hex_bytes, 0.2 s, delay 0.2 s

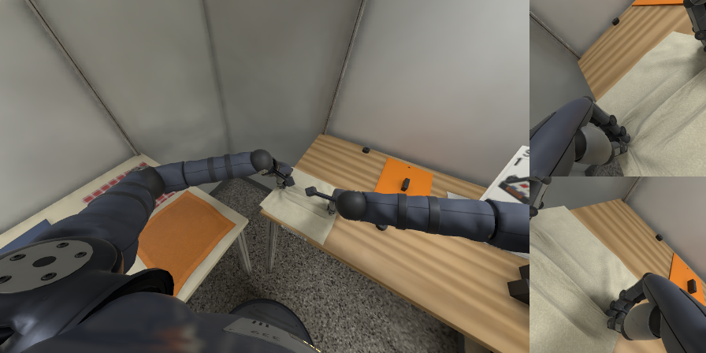R 240 556 328, 0 100 0, 43 0 90, 0, tips 15 40 125, 24 51 126, 7 51 126, -9 41 58, -21 41 52. L 71 557 444, 0 100 0, -69 0 -72, 0, tips 14 -40 125, 24 -47 125, 6 -52 126, -10 -40 57, -21 -41 52. Base. Head 20 49. Camera 573, 0 75 66, 100 0 0

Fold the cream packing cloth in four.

7F980A701800800800FFF80080080080080080080080080080480B7F48008008007FF7EE6F9800800800FFF8008008008008008008008008008087F37F6800800800800800800800800
